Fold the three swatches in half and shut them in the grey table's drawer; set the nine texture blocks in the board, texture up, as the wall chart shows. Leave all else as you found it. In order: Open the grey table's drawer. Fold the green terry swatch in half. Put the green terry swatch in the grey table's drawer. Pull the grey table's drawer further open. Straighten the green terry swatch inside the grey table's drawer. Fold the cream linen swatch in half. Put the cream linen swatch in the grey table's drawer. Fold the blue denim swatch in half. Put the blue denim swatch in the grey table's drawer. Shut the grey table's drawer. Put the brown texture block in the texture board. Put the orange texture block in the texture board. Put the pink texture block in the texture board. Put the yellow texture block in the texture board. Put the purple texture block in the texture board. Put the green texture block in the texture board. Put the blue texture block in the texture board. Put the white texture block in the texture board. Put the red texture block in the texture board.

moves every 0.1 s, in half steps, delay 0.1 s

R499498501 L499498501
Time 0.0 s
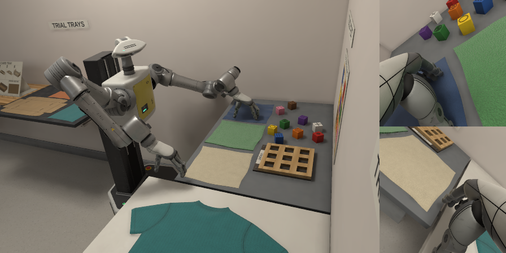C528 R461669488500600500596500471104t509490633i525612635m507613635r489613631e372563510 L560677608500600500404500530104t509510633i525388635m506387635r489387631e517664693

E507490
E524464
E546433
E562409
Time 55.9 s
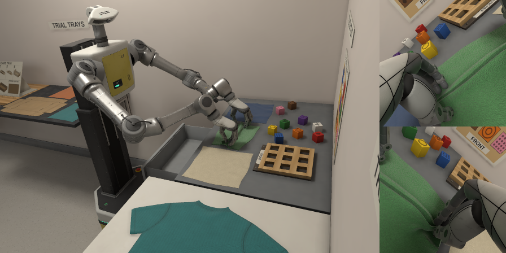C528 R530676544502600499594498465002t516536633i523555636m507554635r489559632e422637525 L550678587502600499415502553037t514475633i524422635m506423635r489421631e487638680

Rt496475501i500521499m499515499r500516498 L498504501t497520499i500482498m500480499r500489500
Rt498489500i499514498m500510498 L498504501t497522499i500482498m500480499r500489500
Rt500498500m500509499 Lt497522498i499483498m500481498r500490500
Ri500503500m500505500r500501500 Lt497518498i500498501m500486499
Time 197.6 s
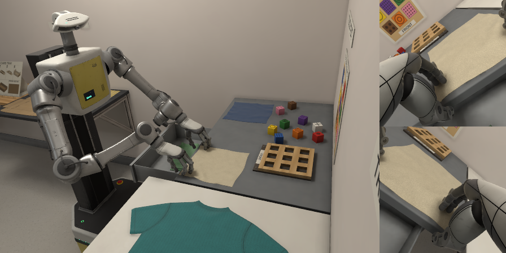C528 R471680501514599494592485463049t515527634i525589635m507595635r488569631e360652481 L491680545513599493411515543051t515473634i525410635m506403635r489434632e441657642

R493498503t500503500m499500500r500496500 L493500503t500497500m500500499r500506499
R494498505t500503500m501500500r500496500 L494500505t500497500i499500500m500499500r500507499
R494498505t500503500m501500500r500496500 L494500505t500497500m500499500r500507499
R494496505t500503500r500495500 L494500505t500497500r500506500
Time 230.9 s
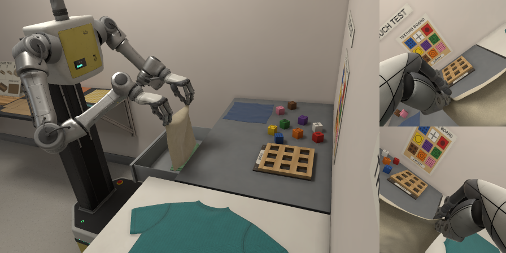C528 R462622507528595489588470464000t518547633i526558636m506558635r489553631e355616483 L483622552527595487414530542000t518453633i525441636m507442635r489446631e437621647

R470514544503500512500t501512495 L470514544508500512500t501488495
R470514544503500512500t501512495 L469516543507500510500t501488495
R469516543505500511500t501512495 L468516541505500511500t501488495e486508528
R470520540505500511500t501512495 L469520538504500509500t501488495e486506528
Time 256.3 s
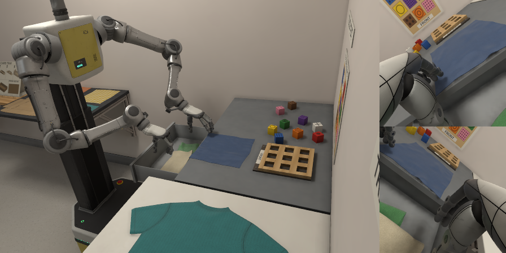C528 R455673533517598493591482463054t509490633i525560635m507560636r489586631e344632504 L495676578519598490413521543104t509510633i525388635m506389635r488387631e463587670

R550488495494500481500e528496505 L517500494493500484500
R550488493494500481500e529496507 L516498493491500484500
R548492494494500481500 L516498493491500484500
R545498493492500482500 L517498494493500484500
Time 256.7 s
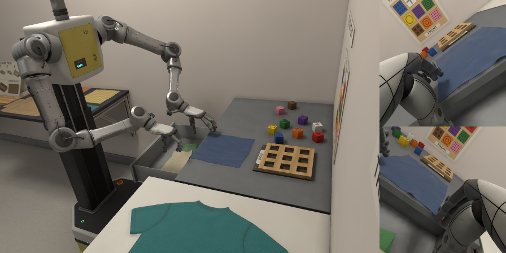C528 R466670532529595488588469464054t509490633i525560635m507560636r489586631e350631506 L500676576530594485416534542104t509510633i525388635m507387635r488387631e461590670

R543504494491500480500 L517498494493500484500
R541508493493500479500 L517500494492500482500
R538510492493500479500 L516500493491500484500
R538510492493500479500 L516498493491500484500
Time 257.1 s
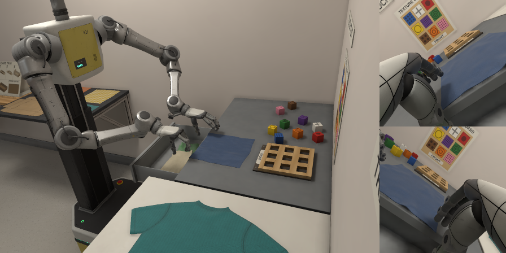C528 R476672530541589483583455466054t509490633i525560635m507560636r489586631e355632509 L504676575541589480420546540104t509510633i525388635m507387635r488387631e459595669

R536510493494500481500e528494509 L515500495493500484500
R533510496494500483500 L512504497493500485500
R526512495493500485500 L507506497492500488500
R518516496495500489500 L503506497495500489500
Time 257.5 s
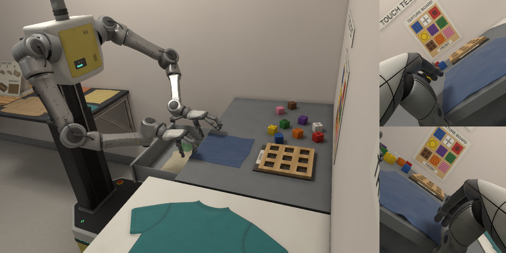C528 R485674529552582478576443468054t509490633i525560635m507560636r489586631e360631512 L508676573550583475426556537104t509510633i525388635m507387635r488387631e456599667

R510514498499498492500 L502506499496500491500
R504512498499498494500 L499506498498500495500
R501510497498500496500 L499504498498500496500
hold
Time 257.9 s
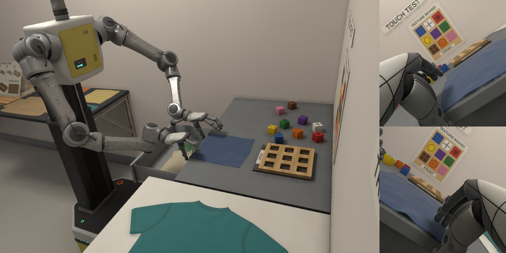C528 R487677528557579477573438470054t509490633i525560635m507560636r489586631e363630513 L509678573555579473429561535104t509510633i525388635m506387635r488387631e454602665

hold
hold
Li501497499m500507501r500504500
Li502503501m500508501r500508502
Li503508503m501508501r500508502
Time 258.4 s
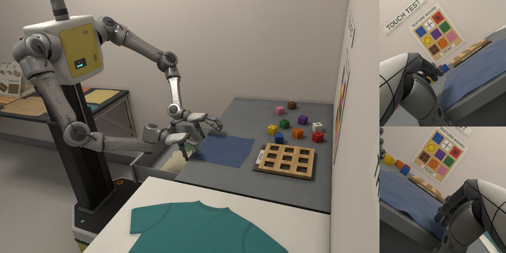C528 R487678528557579477573438470054t509490633i525560635m507560636r489586631e363630513 L509678573555579473429561535104t509510633i526387635m506393636r488391632e454602665

Li503508503m502504502r500508501
Li503508502m502504502r500508501
Li503508502m501505501r500508501
Li502508502m500506501r500508500
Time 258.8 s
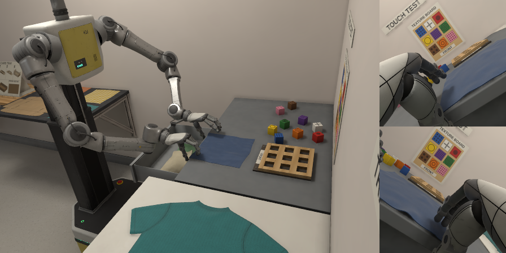C528 R487678528557579477573438470054t509490633i525560635m507560636r489586631e363630513 L509678573555579473429561535096t509510633i530397638m508398638r488400633e454602665

Li501508501m500506501r500506500
Li499508501m500506501r500504500
Li499508501m500506501r500504499
Li499508500m500506500
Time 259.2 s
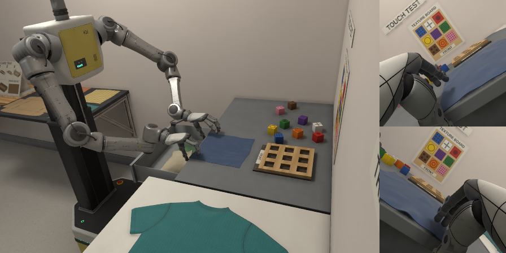C528 R487678528557579477573439470054t509490633i525560635m507560636r489586631e363630513 L509678573555579473429561535087t509510633i530408639m508406639r489408634e454602665

Li499508500m499506500r500502499
Li498508500m499506500r500503499
Li498508500m500506500
R497500499 Li498508500m500506500r500502499
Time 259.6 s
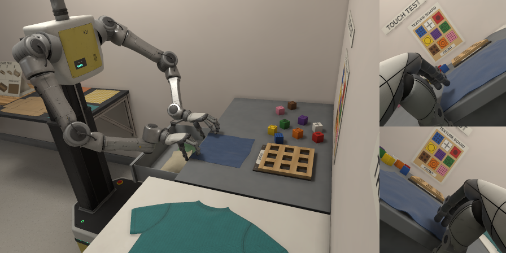C528 R487678528557579477573439470054t509490633i525560635m507560636r489586631e363630513 L509678573555579473429561535078t509510633i529419640m508414639r489412632e454602665

R497502499 L498500501i499508499m500506500
R497504499 L498502501i499508499m500506500
Li499508499m500506499e502500490
R498502501 L497500499499498498500i499507499m499506499
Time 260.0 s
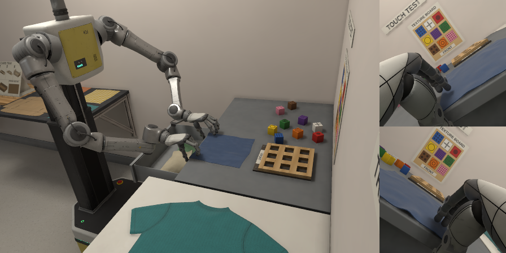C528 R487679528557579477573438470054t509490633i525560635m507560636r489586631e363630514 L509679573555579473429561535067t509510633i527431639m508423639r489414631e454602665

Li499504499m499506499
L497500499m500506499
R497498499 Li500501499m500506499
Li500502499m500505499
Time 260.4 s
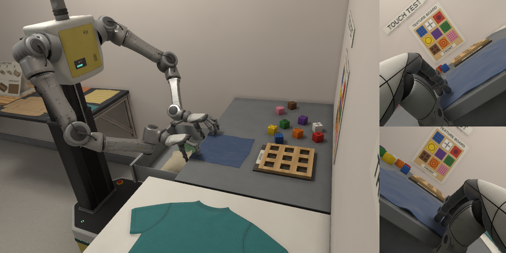C528 R487679528557579477573438470054t509490633i525560635m507560636r489586631e363630514 L509679573556579473429562534061t509510633i526435638m507429638r489414631e454603664

Li500503499m500505499
Li499503499m500505499
Li499503499m499505499
R497500499 L498500501m499505499
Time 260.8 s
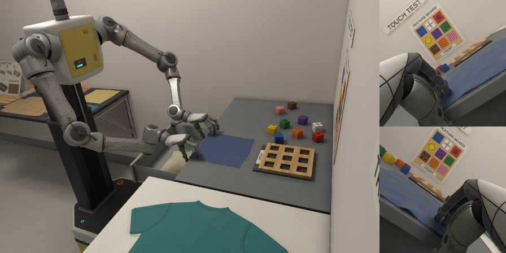C528 R487679528557579477573438470054t509490633i525560635m507560636r489586631e363630514 L509679573556579473429562534056t509510633i525439636m507437636r489414631e454603664

R499502498
R500502500 L498502501
R498502501 L497504499
R498502501
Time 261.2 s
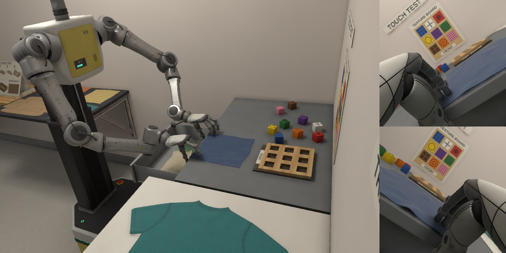C528 R488680528557579477573439470054t509490633i525560635m507560636r489586631e363630514 L509680573556579473429562534054t509510633i525440636m506440635r489414631e454603664

R496502502 L496502500
R487500506 L485502507
R476500511 L473502512501502502500
R465500514 L459502516m500502499
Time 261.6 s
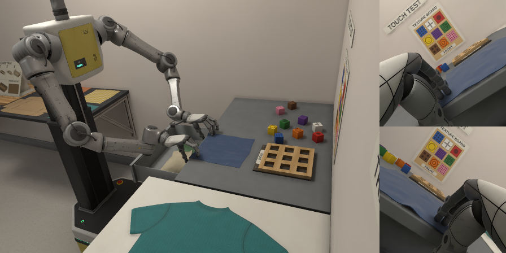C528 R486680529557579477573438470055t509490633i525560635m507562636r489586631e363630514 L507680574556579473429562534056t509510633i525439636m506437637r489414631e453603664

R461500515 L454500519e495502518
R472500511 L467500515
hold
hold
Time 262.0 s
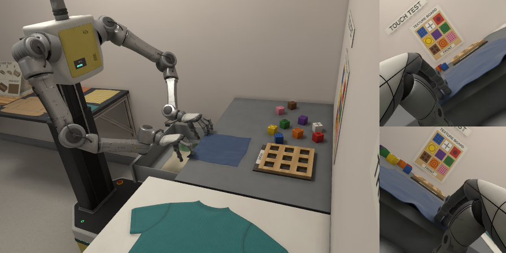C528 R480680531557579477573438470056t509490633i525561636m507562636r489586631e357632514 L501680577555579473429562535056t509510633i525438636m506438636r489414631e452603669

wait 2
Lt500499500
Lt502488502
Lt502483503
Lt502484503
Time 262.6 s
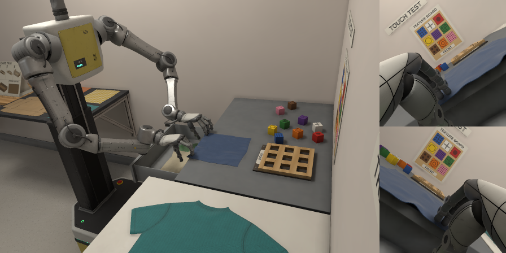C528 R480680531557579477573438470055t509490633i525560635m507562636r489586631e357632514 L501680577555579473429562535048t510502635i525439636m506438636r489414631e452603669

Lt502485501
Lt503484501
Lt503484500
Lt503484499
